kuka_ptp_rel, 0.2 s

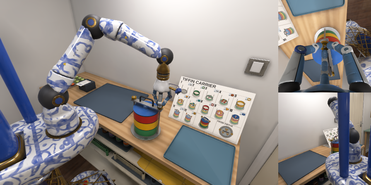R joints -8 36 -49 94 31 63 154, 494 -217 230, 1 0 -100, -91 41 -1, 14, tips 0 -15 146, 12 7 147, -13 7 147. Torso joints 580. Base. Camera 23 -621 648, 54 68 -50, 78 -63 0

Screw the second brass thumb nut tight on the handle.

PTP_REL {A1 -0.05, A2 0.01, A3 -0.04, A4 0.00, A5 0.01, A6 0.00, A7 0.23}
GRIP(18.2)
